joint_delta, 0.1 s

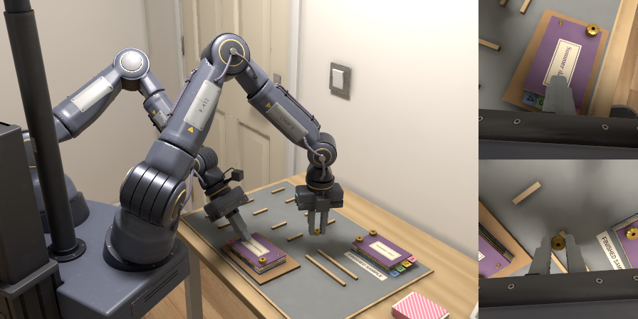R joints -13 48 -66 102 40 46 77, 406 -426 75, 0 0 -100, 62 -78 0, 18. L joints -26 72 27 98 129 -8 -13, 312 -269 54, -9 -64 -76, -99 13 0, 0. Torso joints 533. Base. Camera -619 -853 805, 76 49 -44, 53 -85 -2

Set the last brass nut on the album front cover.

R513445552525417462285492 L498504497498500498501501
